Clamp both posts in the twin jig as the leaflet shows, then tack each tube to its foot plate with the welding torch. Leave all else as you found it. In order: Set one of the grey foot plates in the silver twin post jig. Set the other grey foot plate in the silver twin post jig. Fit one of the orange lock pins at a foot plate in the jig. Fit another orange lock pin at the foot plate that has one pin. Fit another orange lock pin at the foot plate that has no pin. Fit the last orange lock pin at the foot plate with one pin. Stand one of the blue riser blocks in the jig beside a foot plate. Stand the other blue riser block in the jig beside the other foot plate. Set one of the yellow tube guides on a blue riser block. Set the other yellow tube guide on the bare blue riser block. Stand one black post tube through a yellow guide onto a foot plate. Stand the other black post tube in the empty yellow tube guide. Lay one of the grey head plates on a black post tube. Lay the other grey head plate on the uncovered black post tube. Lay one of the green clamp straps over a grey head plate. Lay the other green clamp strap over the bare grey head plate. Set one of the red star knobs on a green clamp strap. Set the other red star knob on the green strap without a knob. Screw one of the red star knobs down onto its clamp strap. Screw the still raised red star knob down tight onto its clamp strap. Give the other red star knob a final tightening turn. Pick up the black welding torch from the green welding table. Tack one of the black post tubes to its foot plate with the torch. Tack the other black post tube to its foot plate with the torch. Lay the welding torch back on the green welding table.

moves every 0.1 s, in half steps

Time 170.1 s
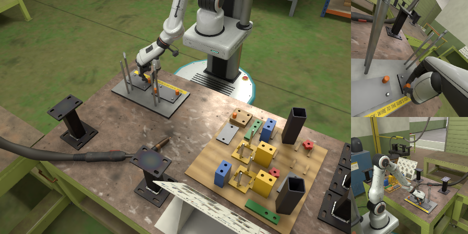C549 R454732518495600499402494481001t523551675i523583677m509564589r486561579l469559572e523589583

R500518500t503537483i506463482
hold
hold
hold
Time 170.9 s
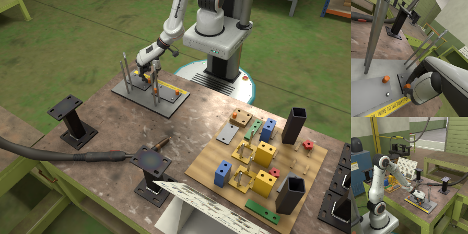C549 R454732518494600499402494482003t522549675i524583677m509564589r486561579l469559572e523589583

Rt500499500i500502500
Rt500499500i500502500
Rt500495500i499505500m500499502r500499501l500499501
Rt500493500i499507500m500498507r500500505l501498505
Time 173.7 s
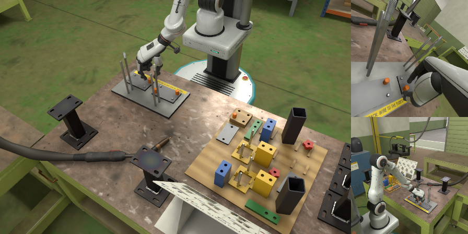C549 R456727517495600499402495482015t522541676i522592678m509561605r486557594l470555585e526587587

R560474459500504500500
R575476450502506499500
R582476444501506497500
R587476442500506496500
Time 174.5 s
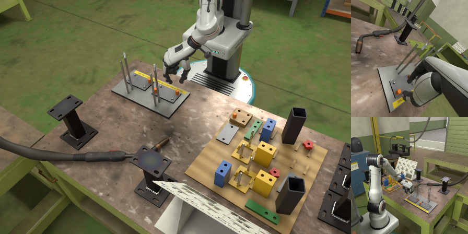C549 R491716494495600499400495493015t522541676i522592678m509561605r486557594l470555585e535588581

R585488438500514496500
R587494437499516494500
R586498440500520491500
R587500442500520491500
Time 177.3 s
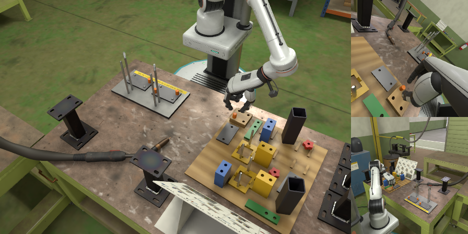C549 R554722453500600500405500531015t522541676i522592678m509561605r486557594l470555585e558618538

R492526497
R496526500
R496522502
R498512501
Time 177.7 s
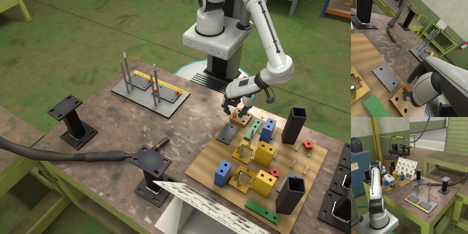C549 R552728452500600500405500532015t522541676i522592678m509561605r486557594l470555585e558621536

hold
hold
hold
hold
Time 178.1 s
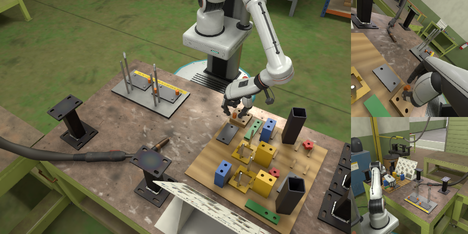C549 R552729452500600500405500532015t522541676i522592678m509561605r486557594l470555585e558621536

Rt500505500i500496500
Rt500511500i501490500
Rt500511500i501489500
Rt500503499i500496499
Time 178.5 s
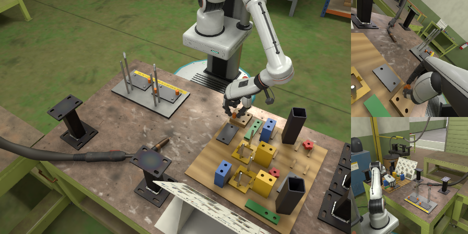C549 R552729452500600500405500532003t522549677i522585678m509561606r486557594l470555585e558621536

Rt501514495i502486495m500500497r500501497l500501497
Rt503529488i505473488m500499495r500500496l501500496
Rt505538483i507465483m500499495r500500496l501501496
Rm500500495r500500496l501501496
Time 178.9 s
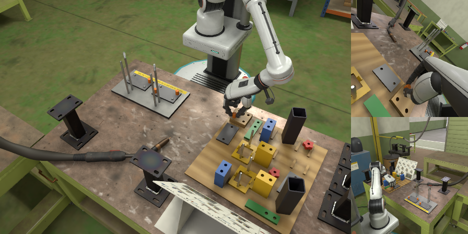C549 R552729452500600500405500532000t522551675i523582677m509561601r486557590l470556581e558621536

R499488503t504537484i507464483m500500495r500500496l501501496
R499470503m500500496r500500496
R499460503m500500496r499501496l500501497
R501460502t505537484m500500496r499501496l500501497
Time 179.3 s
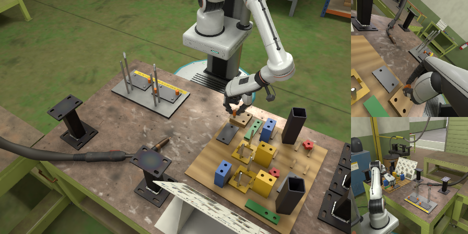C549 R552724452500600500405500532000t521551675i523582677m509562596r486557585l470557577e558619537

R501474502
Rm500500496r500501497l500501497
hold
Rm500501497r500502498l500501498
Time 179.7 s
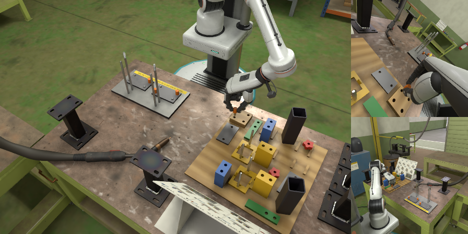C549 R553721452500600500405500532000t521551675i523582677m510562591r486558581l469559573e557618538

hold
Rm500502498r499502499
hold
hold
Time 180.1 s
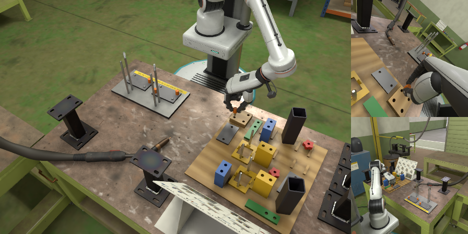C549 R553721452500600500405500532001t521551675i523582677m510564589r486560580l469559572e558618538

hold
hold
hold
hold
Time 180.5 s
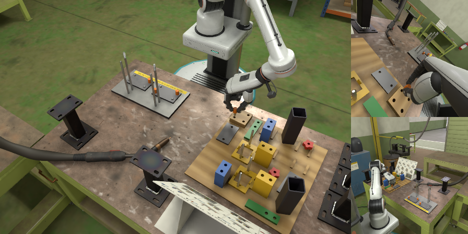C549 R553721452500600500405500532001t521551675i523582677m510564589r485560580l469559572e558618538

hold
hold
hold
hold
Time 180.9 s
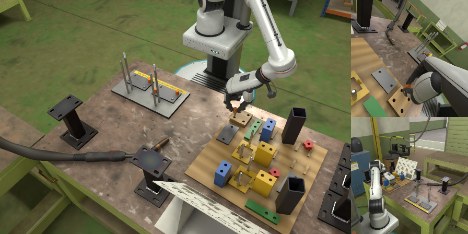C549 R553721452500600500405500532001t521551675i523582677m510564589r485560580l469559572e558618538

hold
hold
hold
hold
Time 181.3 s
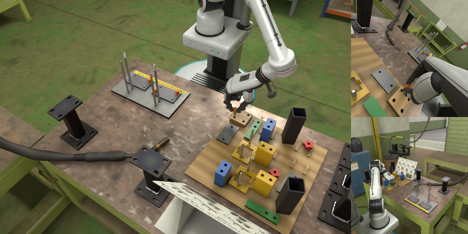C549 R553721452500600500405500532001t521551675i523582677m510564589r485560580l469559572e558618538

hold
hold
hold
hold
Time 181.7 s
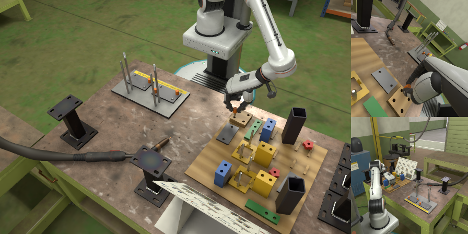C549 R553721452500600500405500532001t521551675i523582677m510564589r485560580l469559572e558618538

hold
R482494513
R465492528
R447488542
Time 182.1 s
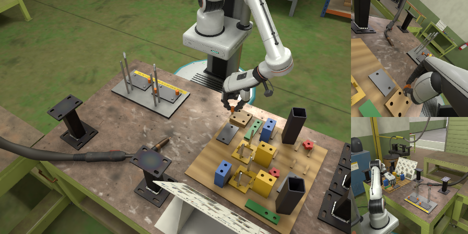C549 R549720455500600500405500532001t521551675i523582677m510564589r485560580l469559572e556615540

R434488552
R423486560
R418486565
R413486567499502503500
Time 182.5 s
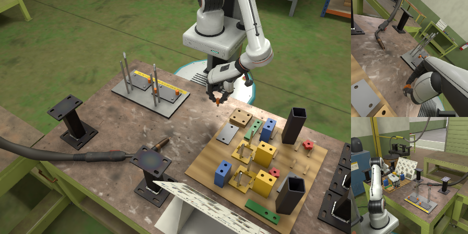C549 R533718466501600499405501532001t521551675i523582677m510564589r485560580l469559572e548604550

R415486566500502504500
R415486566501502506500
R416486566501500506500
R416486566501502506500
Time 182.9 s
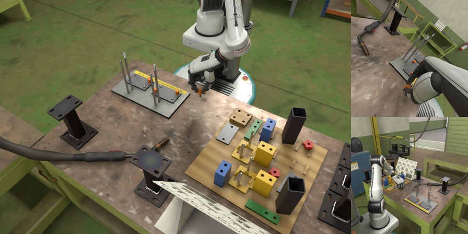C549 R514716480499600498405499532001t521551675i523582677m510564589r485560580l469559572e541596561

R413486567501502506500
R413488567499502507500
R412490566496502506500
R413494563496502506500
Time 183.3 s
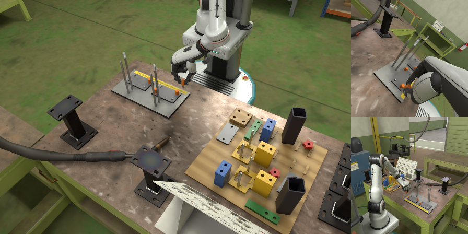C549 R497714492496600497406497533001t521551675i523582677m510564589r485560580l469559572e535591573

R409496560496502506500
R407500555
R402502550
R400504547
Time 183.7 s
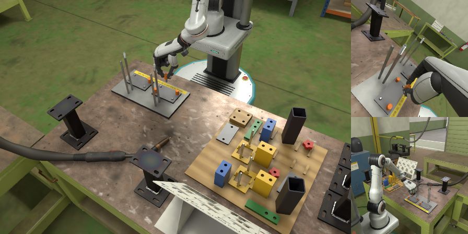C549 R477714504494600494406497534001t521551675i523582677m510564589r485560580l469559572e531588581

R401504544
R400506542504500503500
R398508541505500502500
R397510540505500502500t506537484r500501499
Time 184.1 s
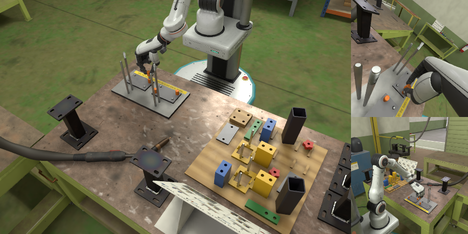C549 R453716514495600496406497533001t521551675i523582677m510564589r485560580l469559572e525589581

R399512539505502502500
R407510532505502502500
R416512528504500503500
R435514523504500503500
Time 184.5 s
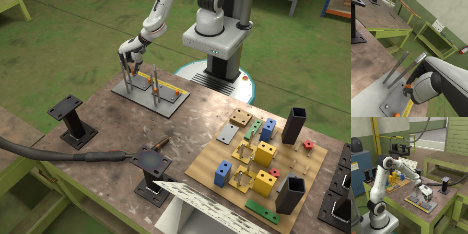C549 R435719520497600500406497534001t522551675i523582677m510564589r486561580l469559572e517591578

R457516517
R477520507502500504500
R494524501
R500516500
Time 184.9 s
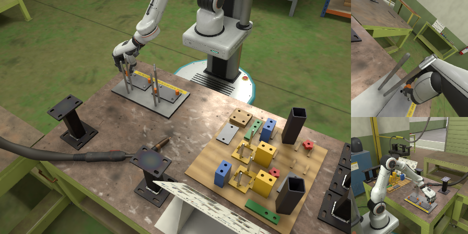C549 R426724523496600501406496533001t522551675i523582677m510564589r486561580l469559572e512594575

hold
hold
hold
hold
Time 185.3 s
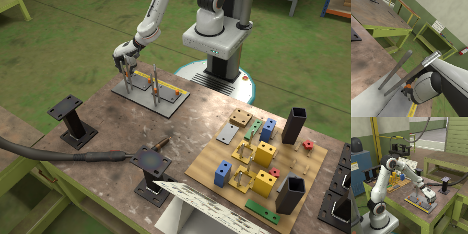C549 R426725523495600501406495533001t522551675i523582677m510564589r486561580l469559572e512594575

hold
R500502500
R500508500
R500510500
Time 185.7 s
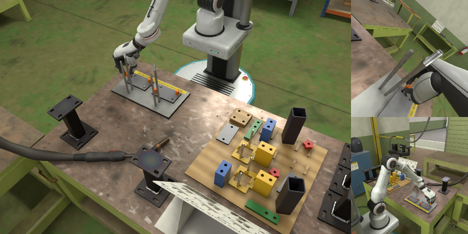C549 R426726523495600501406495533001t522551675i523582677m510564589r486561580l469559572e511594574

R501510502
R501508502
R501508502
R501510502
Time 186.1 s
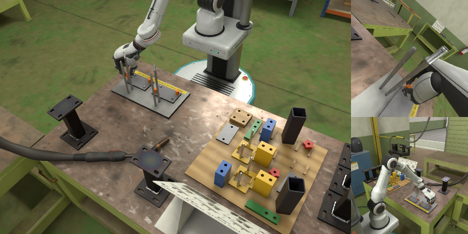C549 R426727523495600501406495533001t521551675i523582677m510564589r486561580l469559572e511595573

hold
R502510504
hold
hold
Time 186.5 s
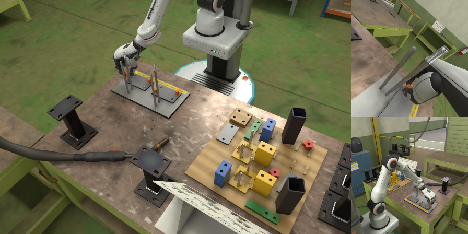C549 R426727523495600501406495533001t521551675i523582677m510564589r486561580l469559572e511595573

R501506502
R500500500
hold
R503500501
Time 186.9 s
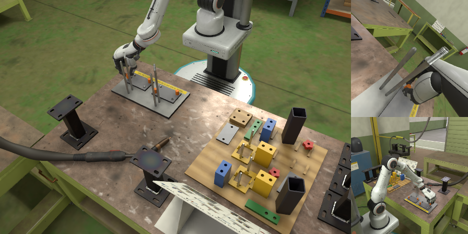C549 R426727522495600501406495533001t522551675i523582677m510564589r486561580l469559572e511595573

R505500502
hold
R503500505
R501502506
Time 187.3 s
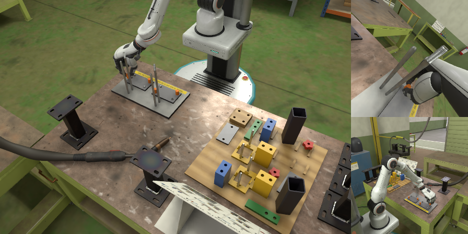C549 R427727523495600501406495533001t522551675i523582677m510564589r486561580l469559572e511594573

R498502505
R497498504
R496498502
R496498500
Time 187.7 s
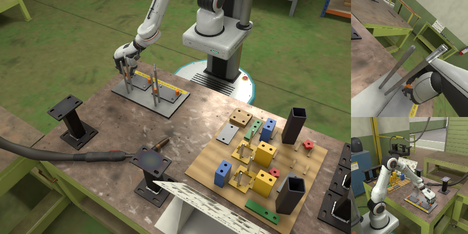C549 R426727523496600501406495533001t522551675i523582677m510564589r486561580l469559572e511595574

R496498497
R498500496
R503500496
R504500498
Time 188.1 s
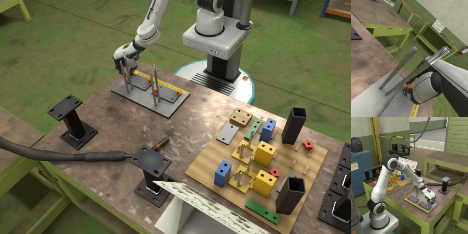C549 R426727522496600501406496533001t521551675i523582677m510564589r486561580l469559572e511595573

R505500502
R506500504
R504498505
R501498506
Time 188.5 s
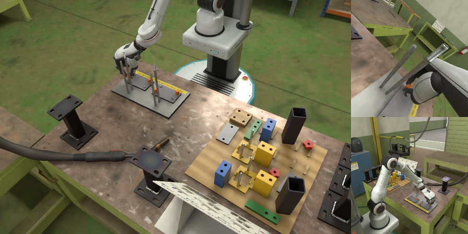C549 R427727523495600501406495533001t522551675i523582677m510564589r486561580l469559572e511595573

R497500504
R496500500
R497502499
R500504500
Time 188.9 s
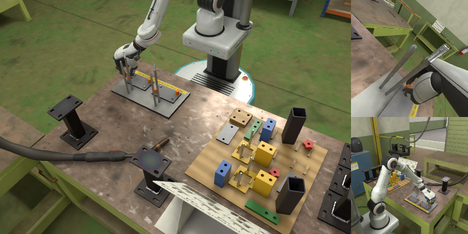C549 R427728523496600501406495533001t522551675i523582677m510564589r486561580l469559572e511595573

hold
hold
Rt507537483i507465483
hold
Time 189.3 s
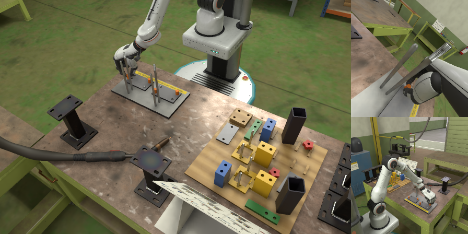C549 R427728523496600501406495533001t522551675i523582677m510564589r486561580l469559572e511595573

hold
R499504503
R499510503
R499514503
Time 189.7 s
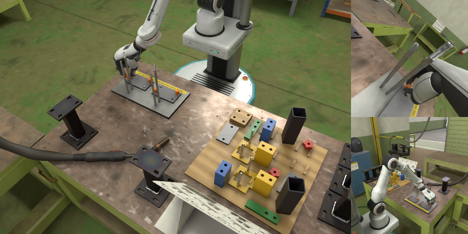C549 R427729523496600501406496533001t522551675i523583677m510564589r486561580l469559572e510595572

R498516501
R498516501
R501518502
R501522502
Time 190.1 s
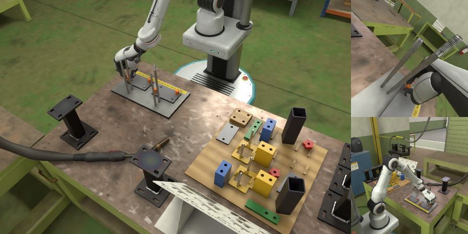C549 R427731523496600501406495533001t522551675i523582677m510564589r486561580l469559572e509596571

R499522503
R499516503t504537484
hold
hold
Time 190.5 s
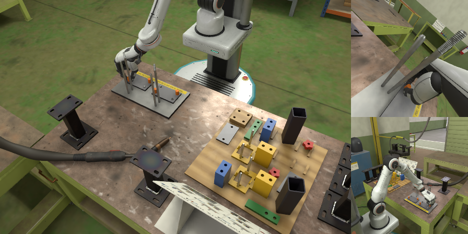C549 R427732523495600501406495533001t522551675i523582677m510564589r486561580l469559572e509596571

R499512503t503527490i505474489
R499506503t501508498i501492498
R499502503t500499500i500501500
R499500503t500499500i499501500
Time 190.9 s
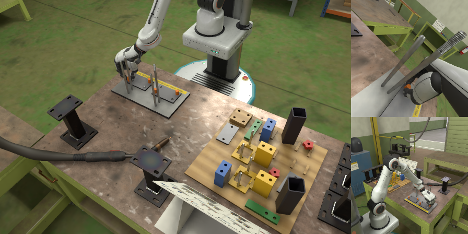C549 R427732523495600501406495533003t522549676i523583677m510564589r486561580l469559572e509596571

R499500503t500499500i499502500
Rt500499500i499502500
Rt500495500i499506500m500500503r500499502l500499502
Rt499493500i499506500m500498507r500499505l500498505
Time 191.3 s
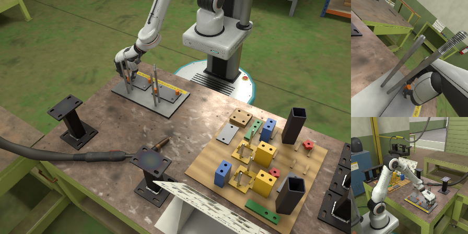C549 R426732523495600501406495533008t522546676i522586677m510564589r486560580l469559572e509596571

Rt499493501i499505501m500496508r500498505
Rt500497501m499500507r500498509l501498507
Ri500501500m499501506r500500506l501500505
R503498501t500501500m499501506r500501505l500500504
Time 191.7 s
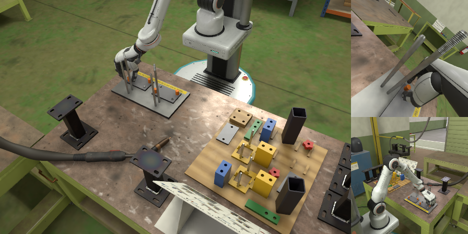C549 R426732523495600501406495533016t521540677i521592678m509562599r486558589l469556580e509596571

Rm500500503r500500503l501500502
Rt500501500m500500503r500498503l501500502
Rm500500503r500499502l501500502
Rr500499502l500499502
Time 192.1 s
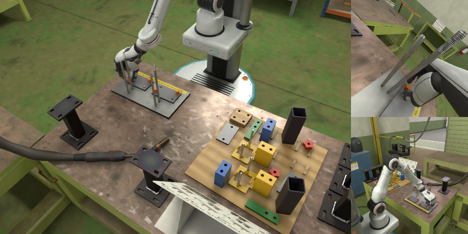C549 R427732523495600501406495533014t521541677i522592678m509562603r486557593l470557583e509596571

R501496502m500500502r500500501
R501482502
R500468500
R500466500l501500500
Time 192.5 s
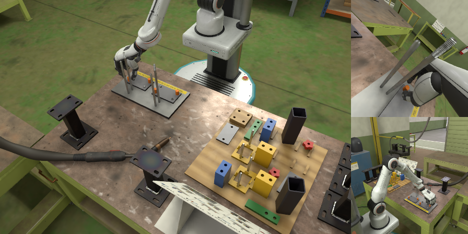C549 R427729523495600501406495533014t521541677i522592678m509561605r486557594l469555584e510595573

R501474502
R501486502
hold
hold
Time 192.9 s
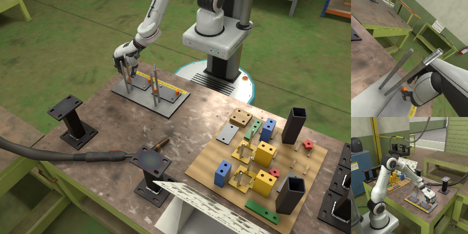C549 R427725523495600501406495533014t521541677i522592678m509561605r486557594l470555584e512594574

hold
Ri500500501
Rt500494501i500508502m499500506
Rt500477503i502525504m498507531
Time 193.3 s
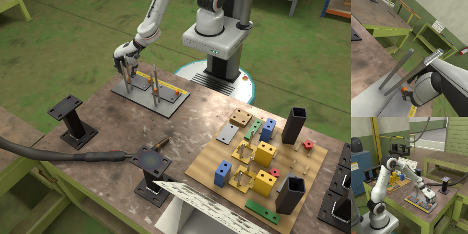C549 R427725523495600501406495533016t521540677i522594679m509561607r486557594l470555584e512594574

Rt500461502i505541501m497537560
Rt501457498i510542497m499571562
Rt500465495i507527496m500578537
Ri506515497m503551511
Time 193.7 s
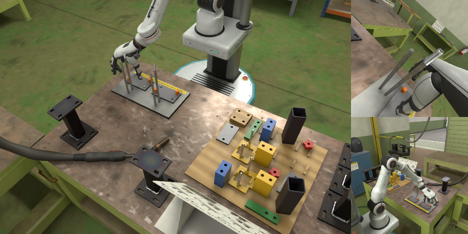C549 R427725523495600501406495533121t522493677i531642678m507628678r486557594l470555584e512594574

Ri503506499m502522500
Rt500498500
hold
hold
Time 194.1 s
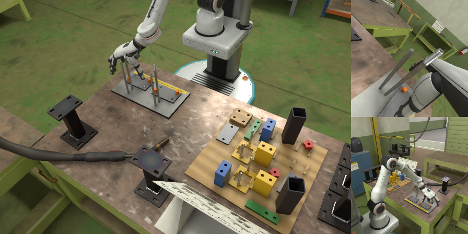C549 R427725523495600501406495533136t521484675i533648677m509649678r486557594l470555584e512594574

hold
hold
hold
hold
